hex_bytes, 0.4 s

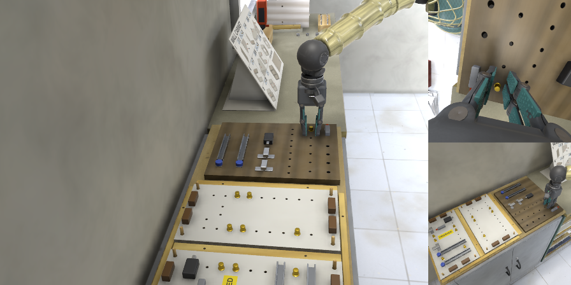R 234 723 1237, 0 100 1, -98 0 18, 25. Base. Camera 777, -4 52 85, 100 9 0

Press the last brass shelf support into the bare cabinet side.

803809808800800800FFB800800800
